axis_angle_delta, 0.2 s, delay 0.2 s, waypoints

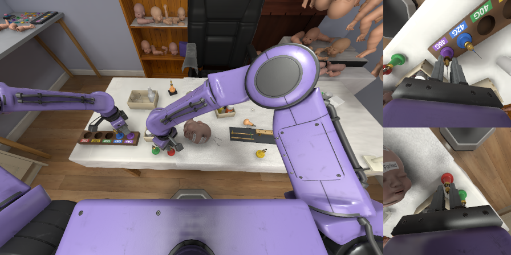R 364 106 91, 0 0 -100, -82 57 0, 16. L 453 337 89, 0 0 -100, 75 66 0, 20. Base. Head 0 58. Camera 119 0 652, 53 0 -85, 0 -100 0

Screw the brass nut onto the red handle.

right position: 0.0 0.1 -0.3; rotation: -0.01 0.00 1.00 9.5
left position: 0.0 0.0 -0.1; rotation: 0.00 0.03 1.00 17.4
base: 0.0 0.0 0.0
head: -0.1 -0.1
